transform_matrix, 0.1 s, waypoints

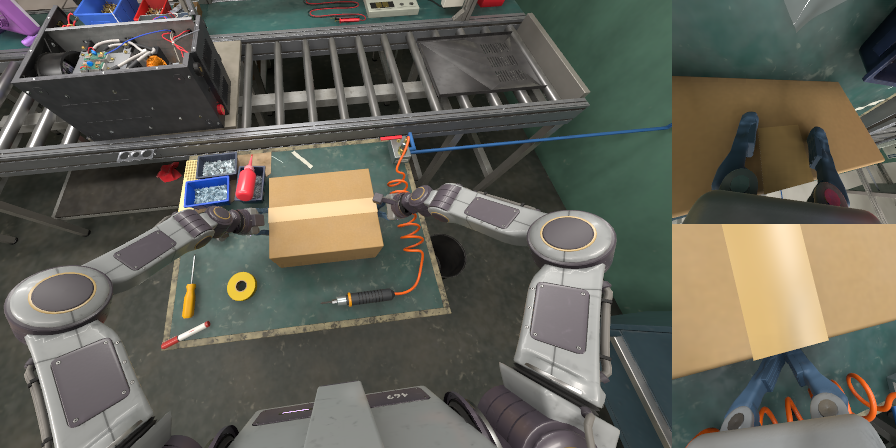R 496 -176 795, 30 48 -83, 94 -2 34, 0. L 499 171 796, 28 -48 -83, 95 -1 33, 55. Base. Camera 215 -7 1444, 36 -4 -93, -12 -99 0
right matrix: -0.147 0.942 0.302 0.496 0.879 -0.016 0.476 -0.176 0.453 0.335 -0.826 0.795; gripper: 0.000
left matrix: 0.165 0.945 0.282 0.499 0.879 -0.011 -0.476 0.171 -0.447 0.327 -0.833 0.796; gripper: 0.055
base: 0.000 0.000 0.000

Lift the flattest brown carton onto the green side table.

right matrix: -0.147 0.942 0.303 0.495 0.879 -0.016 0.477 -0.185 0.454 0.336 -0.825 0.800
left matrix: 0.165 0.945 0.284 0.500 0.876 -0.008 -0.482 0.181 -0.453 0.328 -0.829 0.801; gripper: 0.057
